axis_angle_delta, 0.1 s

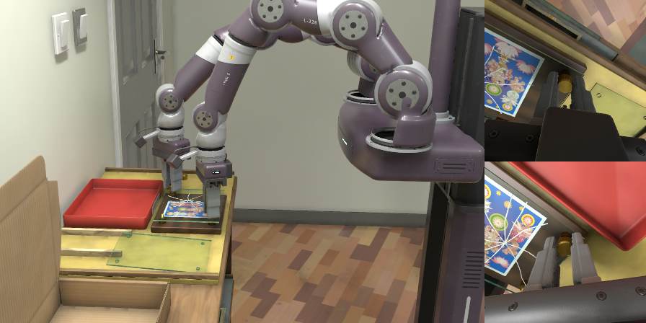R 562 -78 61, -1 0 -100, 74 -67 -1, 19. L 448 86 63, -1 0 -100, -33 94 1, 20. Base. Camera 338 1366 613, 3 -95 -32, -100 -4 1

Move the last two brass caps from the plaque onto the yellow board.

right position: 0.0 0.0 0.0; rotation: 0.00 0.00 1.00 11.5; gripper: 0.0
left position: 0.1 0.0 0.0; rotation: 0.00 -0.04 1.00 12.0; gripper: 0.0
base: 0.0 0.0 0.0
